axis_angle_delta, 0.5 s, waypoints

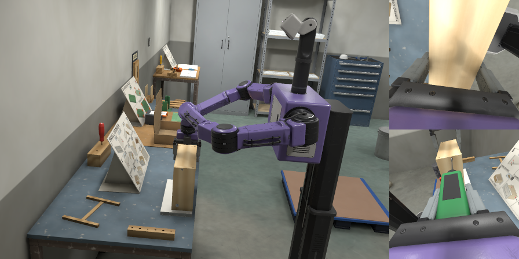R 503 -293 206, 1 97 -23, 100 0 1, 46. L 493 7 209, 0 0 -100, -100 -1 0, 90. Base. Camera 436 1530 878, 2 -94 -33, -100 -4 7

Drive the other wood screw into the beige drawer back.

right position: -0.1 0.6 0.1; rotation: 0.25 0.59 0.77 0.4; gripper: 3.6
left position: -0.2 -0.4 0.4; rotation: -0.65 -0.19 -0.74 0.5; gripper: 7.9
base: 0.0 0.0 0.0
